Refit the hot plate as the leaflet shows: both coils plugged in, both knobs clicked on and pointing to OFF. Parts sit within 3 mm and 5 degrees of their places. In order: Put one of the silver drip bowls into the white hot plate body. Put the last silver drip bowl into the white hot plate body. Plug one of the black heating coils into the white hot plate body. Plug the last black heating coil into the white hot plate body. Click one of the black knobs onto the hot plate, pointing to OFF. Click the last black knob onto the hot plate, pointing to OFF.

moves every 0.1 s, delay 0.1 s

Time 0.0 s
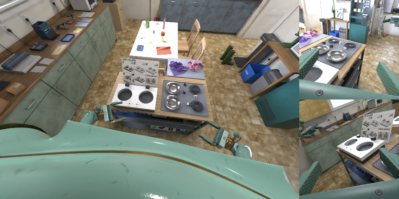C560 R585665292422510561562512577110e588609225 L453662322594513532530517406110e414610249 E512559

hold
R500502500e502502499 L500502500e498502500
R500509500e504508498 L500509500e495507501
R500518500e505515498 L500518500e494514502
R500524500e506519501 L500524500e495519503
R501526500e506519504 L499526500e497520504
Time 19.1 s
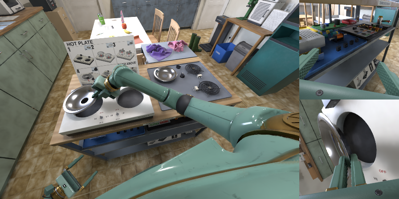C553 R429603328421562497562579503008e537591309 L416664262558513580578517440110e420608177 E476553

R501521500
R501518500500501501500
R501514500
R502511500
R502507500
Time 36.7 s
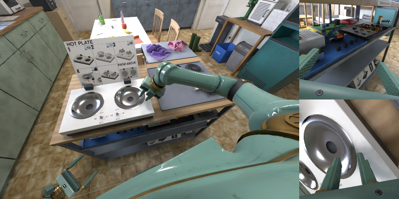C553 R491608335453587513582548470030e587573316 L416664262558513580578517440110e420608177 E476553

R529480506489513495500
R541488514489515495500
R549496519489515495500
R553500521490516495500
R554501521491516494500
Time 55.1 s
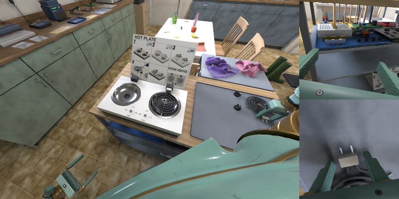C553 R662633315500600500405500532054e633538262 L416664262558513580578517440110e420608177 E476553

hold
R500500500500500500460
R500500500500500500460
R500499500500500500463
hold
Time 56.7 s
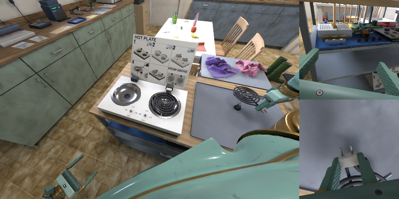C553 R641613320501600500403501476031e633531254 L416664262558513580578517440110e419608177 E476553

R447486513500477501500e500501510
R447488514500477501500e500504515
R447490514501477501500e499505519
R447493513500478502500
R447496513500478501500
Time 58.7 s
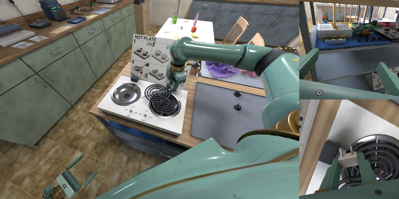C553 R525605349501600499541499409031e589548323 L416663262558513580578517440110e420608177 E476553

R447499513501477501500
R446499513500477502500
R446499513500477502500
R447500513501477501500
R449502513501477501500
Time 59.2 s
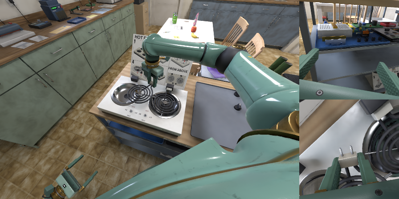C553 R496605356501600499576499435031e560552330 L416663262558513580578517440110e420608177 E476553

R452504513500479502500
R457509512500482502500
R463514510501486501500
R472515507501490501500
R481513505501493501500
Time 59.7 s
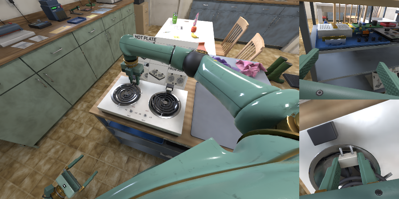C553 R472610361501600499593499464031e534555327 L416664262558513580578517440110e420608177 E476553

R492507503
hold
R501499501
hold
R500499500499500500500
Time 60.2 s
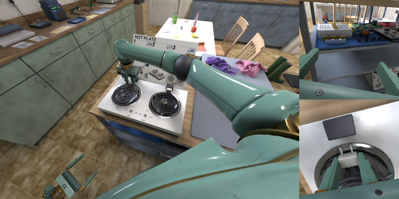C553 R469613362501600501595499468031e531556326 L416663262558513580578517440110e420608177 E476553

hold
R501499499
hold
hold
R501502504499501501500
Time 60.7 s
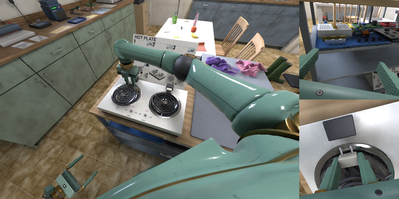C553 R469613362501600500595499468031e531556326 L416664262558513580578517440110e420608177 E476553

R502506508499501502500
R502507507
R502505504
R501503501
R501503501
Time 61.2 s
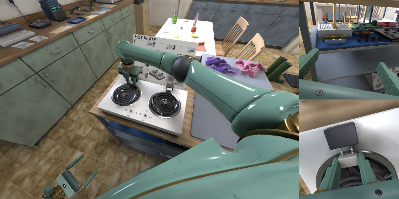C553 R469616365500600499595500467031e530557325 L416664262558513580578517440110e420608177 E476553

hold
hold
R501500502497500502500
R501498503494500503500
R502497505495499502500
R502498505
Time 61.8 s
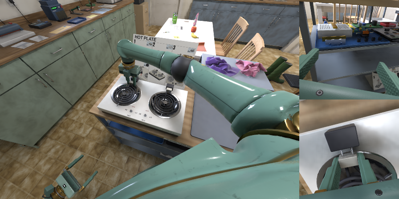C553 R470615366498600494595500467031e528556325 L416663262558513580578517440110e420608177 E476553

R502498506502500500500
R503499508504500499500
R504500510505500498500
R502502508506500499500
R501501503504500499500
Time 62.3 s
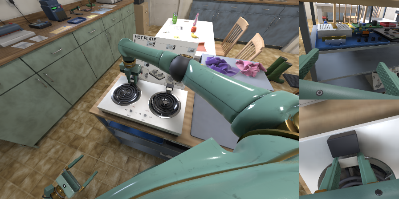C553 R471616369500600499595500468032e528556325 L416663262558513580578517440110e420608177 E476553

R501501503
R501500505
R502500506
R501500506
hold
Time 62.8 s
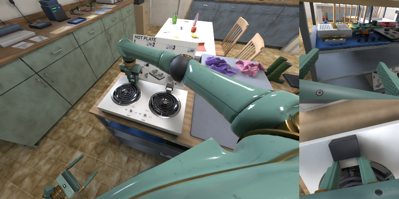C553 R471616370500600500595500468032e527556325 L416663262558513580578518440110e420608177 E476553

hold
R500500502500500500500
R500499498
R500499497499500500500
hold
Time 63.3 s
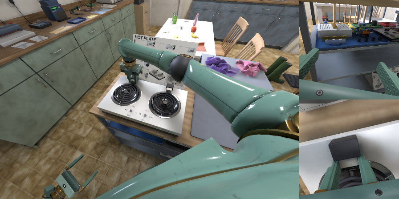C553 R471615369500600500595500468032e528556325 L416664262558513580578517440110e420608177 E476553

hold
R499500498500500500519
hold
hold
R501499499
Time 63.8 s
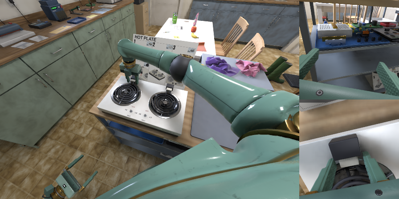C553 R471616369500600500595500468050e528556325 L416663262558513580578517440110e420608177 E476553

hold
hold
hold
R502489498
R505478497500502500500
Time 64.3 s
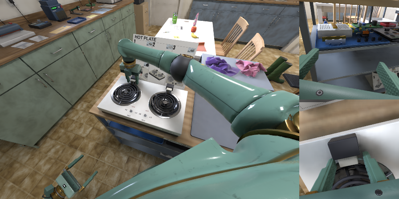C553 R471616369500600500595500468050e528556325 L416664262558513580578517440110e420608177 E476553

R515472496500509500500
R527475493499515500494
R539483489499518500500e550492511
R546491486499519500500
R550497483498519500500
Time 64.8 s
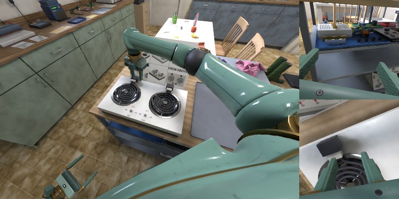C553 R484604366500600501585501448044e551552331 L416664262558513580578517440110e420608177 E476553

R551500482498519500500
R553501482498519499500
R553501482498519499500
R553500482499519499500
R552500482499519500500
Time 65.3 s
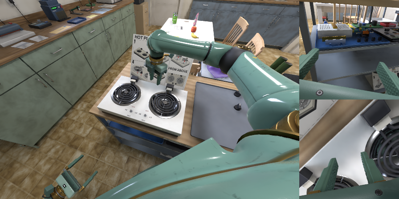C553 R512603357499600500562501422044e581550326 L416664262558513580578517440110e420608177 E476553

R551500482498519500500
R552500482498519499500
R552501482499519499500
R553501483499519500500
R552501487499519500500
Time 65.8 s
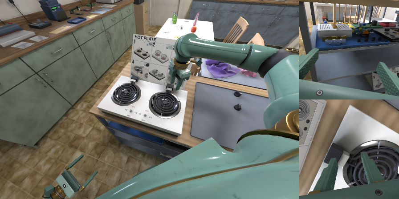C553 R539603348499600500532501405044e606546313 L416664262558513580578517440110e420608177 E476553

R552501492499519499500
R550501499499519499500
R549501506499519500500
R549502513500518500500
R549503519500518500500
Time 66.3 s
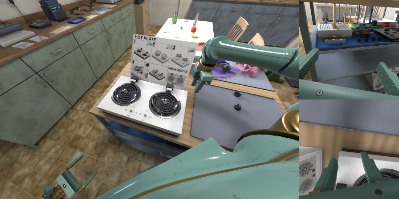C553 R566604347499600499497499400044e620542297 L416664262558513580578517440110e420608177 E476553

R549504520500519499500
R549506518500519499500
R550507514500518499500
R551508509500518500500
R552510505501519500500
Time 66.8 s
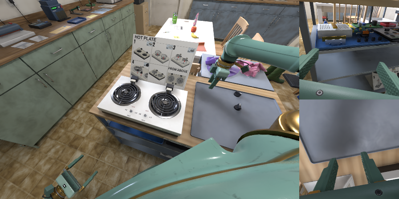C553 R593607357499600499464499407044e623540292 L416664262558513580578517440110e420608177 E476553

R552512502501519499500
R553512500500519499500
R552512500500519499500
R552512500500518499500
R553512500500519499500
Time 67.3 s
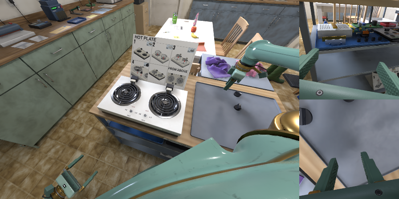C553 R621613358499600499433499425044e625539289 L416664262558513580578517440110e420608177 E476553

R552511500501519499500
R551512500501518499500
R543510500500515499500
R532507500500511499500
R517504500501506499500
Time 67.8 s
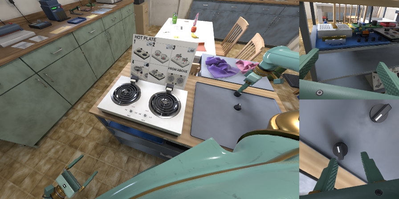C553 R646619358499600499414499450044e622543294 L416664262558513580578517440110e419608177 E476553

hold
hold
hold
hold
hold
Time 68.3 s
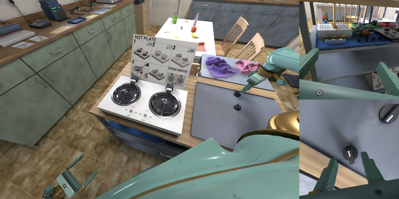C553 R649620358500600500412500452044e622544294 L416664262558513580578517440110e420608177 E476553

R498509505500498500500
R495519509500496500500
R495521508
R498517503
R500514500
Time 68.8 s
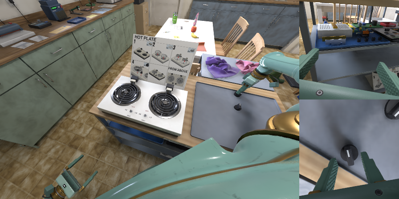C553 R647628360500600500414499449044e618549299 L416664262558513580578517440110e420608177 E476553

R500512500
R500507500
R500502500
hold
hold
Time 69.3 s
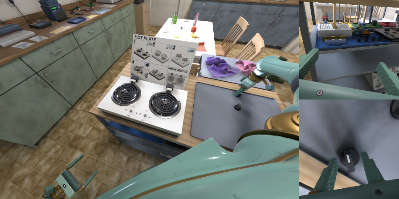C553 R647631360500600500414500449044e616551301 L416664262558513580578517440110e420608177 E476553

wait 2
R500499499500500500460
R500499500500500500460
R500500500500500500461
R500500500
hold
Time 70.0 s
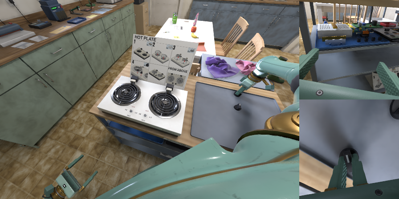C553 R648631360500600500414500449011e616551301 L416664262558513580578517440110e420608177 E476553

hold
R500495500500498500500
R500486500500494500500
R497476499500489500500
R493468497500484500500
R481469494500482501500
R466475491500481501500
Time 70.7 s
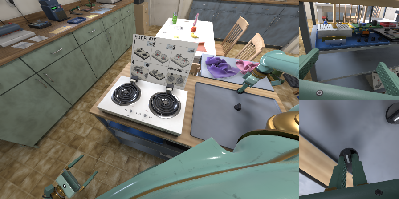C553 R645621360500600500425500434011e622543294 L416664262558513580578517440110e420608177 E476553

R455481489500481501500
R449483487499481501500
R447483486499482501500
R447484486499481501500
R448485487499481501500
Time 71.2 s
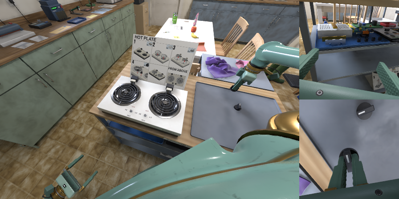C553 R621610354501600500452501412011e627535284 L416664262558513580578517440110e420608177 E476553

R447486487499481501500
R446488486499481501500
R446490486499482501500
R446493487499481501500
R445495487499481501500
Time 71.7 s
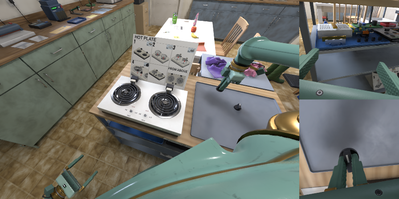C553 R595604347501600500482500402011e627534284 L416664262558513580578517440110e420608177 E476553

R445497486500481501500
R445498486500481501500
R446499486499481501500
R446500486499481500500e483515529
R446500486500482500500
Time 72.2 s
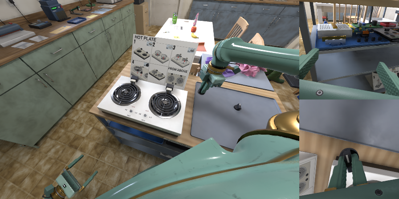C553 R563603339500600500521500402011e620542297 L416664262558513580578517440110e420608177 E476553

R446499487500481500500
R446500486500481501500
R446499486500482501500
R446499486500482500500
R447499487500481500500
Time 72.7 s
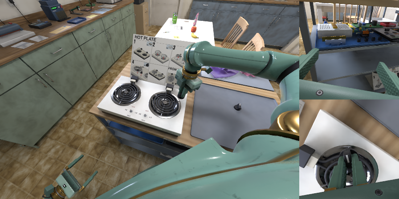C553 R537603332500600500550500413011e606549312 L416664262558513580578517440110e420608177 E476553

R447500487500481501500
R447500486500481501500
R446499486500481500500
R446499487500482500500
R448500487500482501500
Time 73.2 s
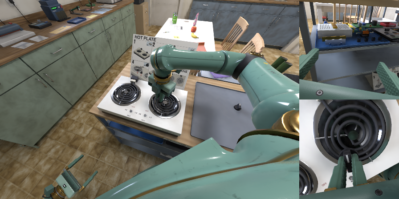C553 R505602324501600499579499439011e573555328 L416664262558513580578517440110e420608177 E476553

R450502487500481501500
R452505488501483501500
R456509489501488501500e456514498
R463512491500492501500
R473511494500495501500
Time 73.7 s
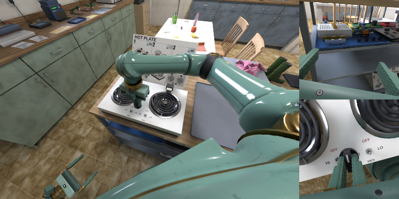C553 R479605318501600500593499464011e548560329 L416664262558513580578517440110e420608177 E476553

R484508496500497501500
R494504498
R499501500500500501500
hold
hold
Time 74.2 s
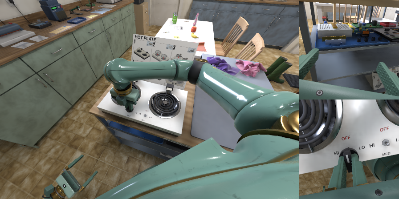C553 R473608316500600500595500468011e544562327 L416664262558513580578517440110e420608177 E476553

hold
R502501501501500500500
R502503501501499500500
R502504501
R501504500
R500505500
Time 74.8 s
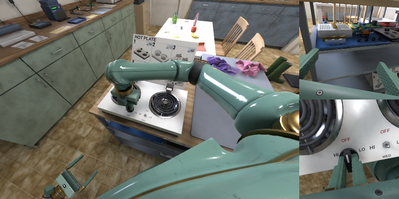C553 R474610317500600500595500469011e545563327 L416664262558513580578517440110e420608177 E476553

R500505500
R500505500
R501505500
hold
hold
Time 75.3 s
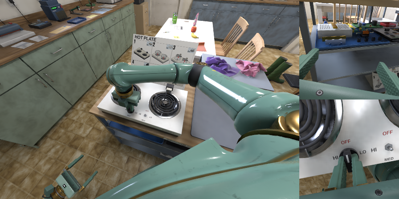C553 R474613317500600500595500469011e545565327 L416664262558513580578517440110e420608177 E476553

hold
R500502500
R501505500
R501506500
R501505500
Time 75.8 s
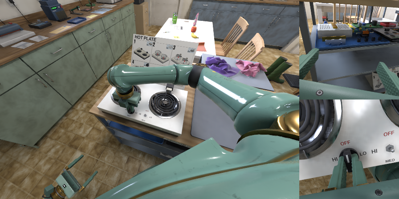C553 R474614317500600500595500468011e545566326 L416664262558513580578517440110e420608177 E476553

hold
hold
R501501500
R501498500
hold
hold
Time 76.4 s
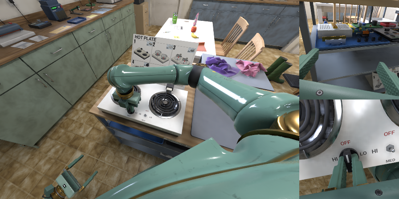C553 R474614317500600500595500468011e545566326 L416664262558513580578517440110e420608177 E476553

R501498500500500500519
hold
hold
hold
R500498499
R502488497
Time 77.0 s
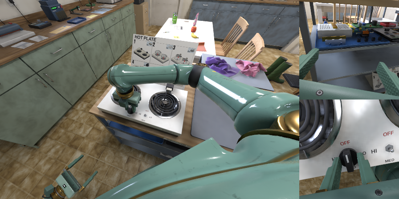C553 R474613317500600500595500468030e545565327 L416664262558513580578517440110e420608177 E476553

R505478495
R515473494
R522473494
R517482497
R507494499
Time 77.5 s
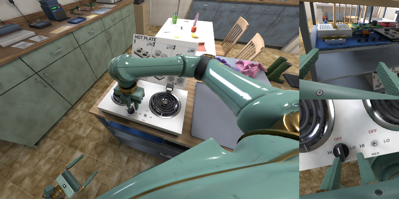C553 R480602314499600501595501468030e551556330 L416663262558513580578517440110e420608177 E476553

hold
hold
hold
B497504493
B493511480
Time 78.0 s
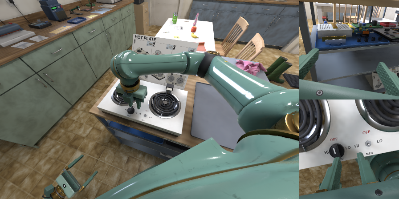C553 R481601314499600500595501469030e552556329 L416664262558513580578517440110e419608177 E476553

B489518466
B485525453
B481531442
B479535435
B477538429
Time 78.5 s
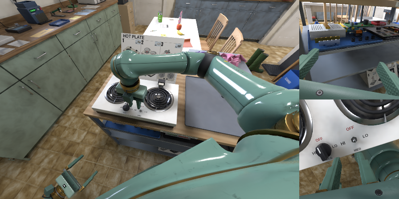C553 R481601314499600500595501469030e553556326 L416663262558513580578517440110e417608177 E476553

B477539428
B478539429
B479536434
B481531443
B485525454
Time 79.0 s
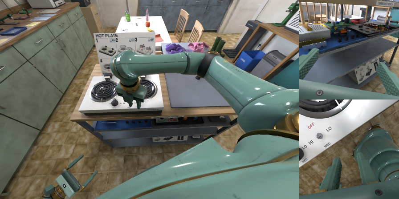C553 R481601314500600500595501469030e553556328 L416664262558513580578517440110e418608177 E476553

B489518466
B493510481
hold
hold
hold
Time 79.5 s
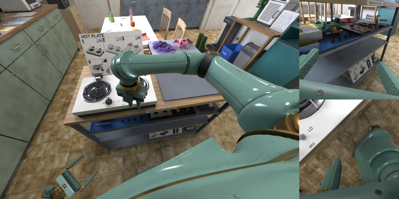C553 R481601314499600500595501469030e551556330 L416664262558513580578517440110e420608177 E476553

hold
R500499499
hold
hold
R509500509502499499514
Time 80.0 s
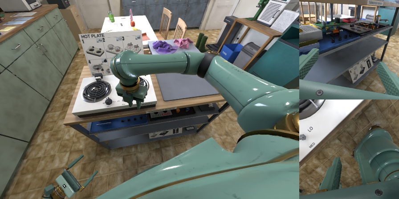C553 R481601314500600500595501469030e551556330 L416664262558513580578517440110e420608177 E476553

R519500520504498499500
R528501531506497498500
R534502537507496497500
R537501540508496497500
R537501541509496498500e535506493
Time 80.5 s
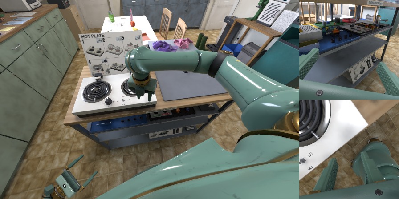C553 R494602329503599510596500473044e562555330 L416664262558513580578517440110e420608177 E476553

R537501541509496498500
R537501541509496498500
R537501541509496498500
R536501541509496498500
R536501541509496499500
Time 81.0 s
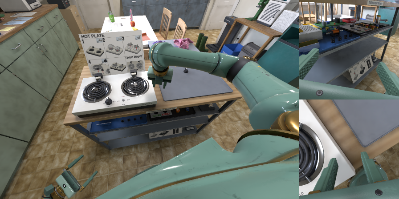C553 R516602353505596527598500481044e583558324 L416664262558513580578517440110e420608177 E476553

R536502541509496499500
R536503541509495499500
R536503541509496499500
R536505541510496499500
R535506540510496499500
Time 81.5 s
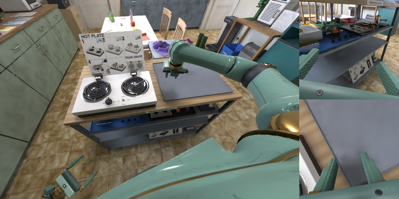C553 R533604373505591541599500488044e593560318 L416664262558513580578517440110e420608177 E476553

R535508540509496500500
R535509540509496500500
R534510540510496500500
R534511539510496500500
R534512540510495500500
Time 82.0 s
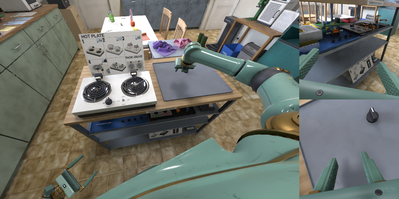C553 R552609395502583555600500496044e600560313 L416664262558513580578517440110e420608177 E476553

R534513540510495501500
R534513540510496501500
R533512538510496501500
R527510532509497500500
R520508524507498500500
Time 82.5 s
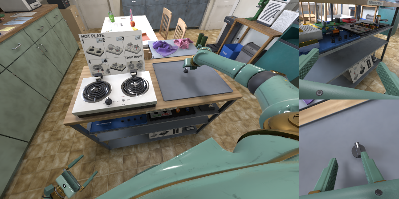C553 R570616416497574567600500504044e600563313 L416664262558513580578517440110e420608177 E476553

R511503513
hold
R499499500501500501500
R499500500
hold
